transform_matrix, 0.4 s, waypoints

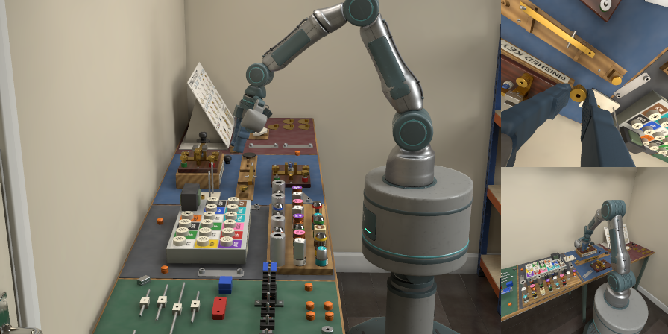R 567 -128 908, 29 3 -96, -13 99 0, 23. Base. Camera 797 2186 1626, -11 -94 -32, -99 12 -1
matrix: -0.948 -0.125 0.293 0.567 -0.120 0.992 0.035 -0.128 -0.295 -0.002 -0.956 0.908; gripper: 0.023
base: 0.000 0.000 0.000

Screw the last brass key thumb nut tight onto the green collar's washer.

matrix: -0.943 -0.185 0.276 0.456 -0.178 0.983 0.051 -0.134 -0.281 -0.001 -0.960 0.898; gripper: 0.016
base: 0.000 0.001 0.000
